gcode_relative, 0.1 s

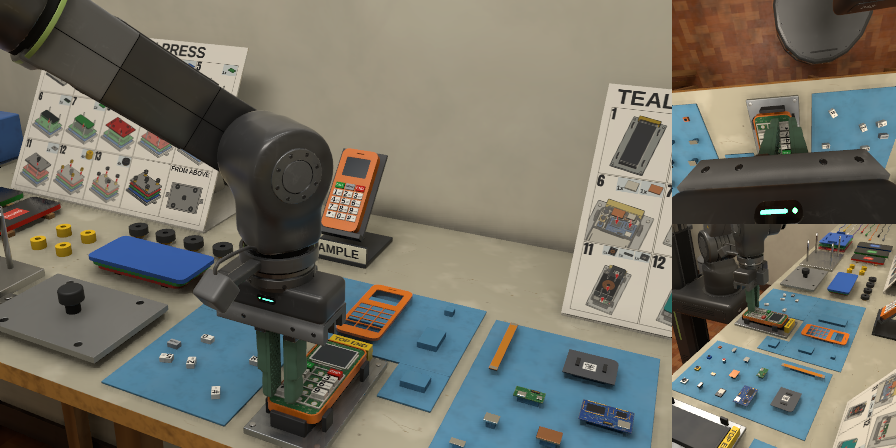R 337 -264 42, 1 0 -100, 4 100 0, 13. Camera -156 -531 454, 84 36 -40, 40 -92 1

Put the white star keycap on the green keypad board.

G91 G1 X0.3 Y0.1 Z0.3 A-0.1 B0.3 C0.0 S27.9
